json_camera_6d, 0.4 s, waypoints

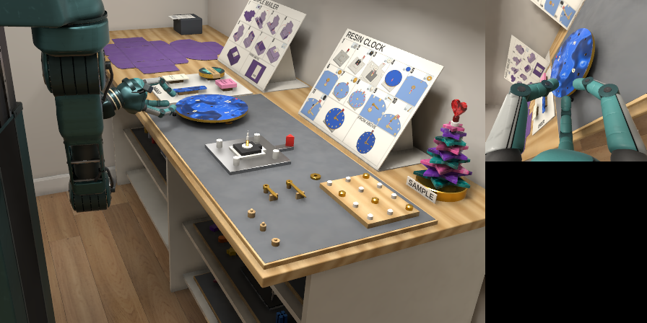R -210 -172 1537, 77 6 64, -29 92 26, 28, tips 0 -23 152, 19 11 153, -20 11 153. Base. Camera 1467, 4 -89 -45
{"arm": {"position": [-0.210, -0.172, 1.537], "rotation": [0.572, 0.389, -0.723, -0.292, 0.919, 0.264], "gripper": 0.028, "thumb": [0.000, -0.023, 0.152], "index": [0.019, 0.011, 0.153], "middle": [-0.020, 0.011, 0.153]}, "base": [0.000, 0.000, 0.000]}

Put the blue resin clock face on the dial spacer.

{"arm": {"position": [-0.211, -0.154, 1.546], "rotation": [0.572, 0.389, -0.722, -0.292, 0.919, 0.264], "gripper": 0.028, "thumb": [0.000, -0.023, 0.152], "index": [0.019, 0.011, 0.152], "middle": [-0.019, 0.011, 0.152]}, "base": [0.000, 0.000, 0.000]}
